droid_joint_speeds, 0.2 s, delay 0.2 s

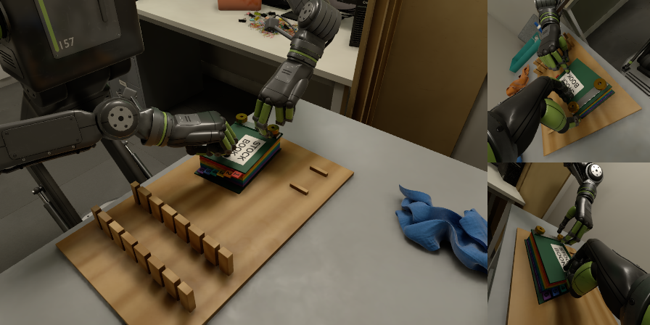R joints 73 39 -90 113 -136 26 -146, 461 36 861, 22 38 -90, 44 78 44, 0, tips 21 44 80, 17 51 125, 6 44 74, -10 40 67, -23 39 60. L joints 93 47 -99 87 124 -62 -61, 490 159 876, 0 0 -100, 2 100 0, 39, tips 19 -19 124, 25 -73 125, 7 -72 125, -10 -42 58, -22 -40 53. Torso joints 340. Base. Camera 870 -370 1314, -51 58 -64, 75 66 -1

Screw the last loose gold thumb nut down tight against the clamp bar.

[-0.01, 0.00, 0.00, -0.01, -0.01, -0.01, 0.00, 1.00, 0.000, 0.000, 0.000, 0.000, 0.000, 0.000, 0.000, 0.000, 0.000, 0.000, 0.000, 0.000, 0.000, 0.000, 0.000, 0.32, 0.21, -0.41, 0.58, -0.80, 0.74, 1.71, 0.60, 0.000, 0.000, 0.000, 0.000, 0.000, 0.000, 0.002, 0.009, 0.006, 0.000, -0.002, 0.005, 0.001, -0.002, 0.006, 0.004, 0.000, 0.000, 0.00]
